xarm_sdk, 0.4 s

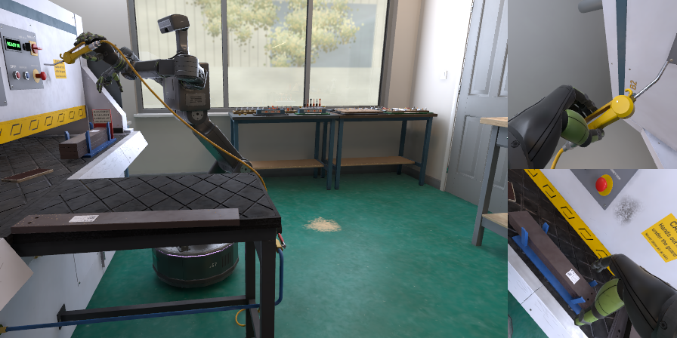R 349 -281 306, -1 0 -100, 100 -9 -1, 96, tips 15 -9 124, 24 102 125, 7 102 125, -10 40 66, -21 39 60. L 528 345 470, 73 68 -9, -34 24 -91, 30, tips 15 -20 125, 21 -65 127, 4 -65 125, -12 -65 122, -27 -60 109. Base. Camera 657 1771 359, -50 -83 -26, -86 52 0
right.set_servo_cartesian([349.3, -280.7, 305.6, -179.3, 0.0, 85.1])
right.set_gripper_position(850)
right.move_thumb(14.7, -8.8, 123.9)
right.move_index(24.1, 102.4, 125.4)
right.move_middle(6.7, 102.3, 125.4)
right.move_ring(-9.7, 40.3, 66.3)
right.move_little(-21.0, 38.8, 59.7)
left.set_servo_cartesian([527.9, 344.6, 470.5, -95.7, 23.9, -49.3])
left.set_gripper_position(267)
left.move_thumb(15.0, -19.9, 125.2)
left.move_index(21.0, -65.0, 126.6)
left.move_middle(4.1, -65.2, 125.2)
left.move_ring(-12.0, -65.0, 121.7)
left.move_little(-27.4, -59.9, 109.3)
base.move(0.0, 0.0, 0.0)

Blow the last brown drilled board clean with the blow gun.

right.set_servo_cartesian([349.9, -280.9, 305.7, -179.3, 0.0, 85.1])
right.move_thumb(14.7, -9.0, 124.6)
right.move_index(24.1, 102.3, 125.4)
right.move_middle(6.7, 102.5, 125.4)
right.move_ring(-9.8, 40.3, 66.2)
right.move_little(-20.8, 38.7, 59.8)
left.set_servo_cartesian([528.4, 344.8, 470.6, -95.8, 23.8, -49.4])
left.set_gripper_position(138)
left.move_thumb(14.7, -33.7, 122.6)
left.move_index(20.7, -59.3, 125.1)
left.move_middle(3.4, -62.1, 124.4)
left.move_ring(-11.8, -62.6, 120.5)
base.move(19.6, 6.6, 5.2)
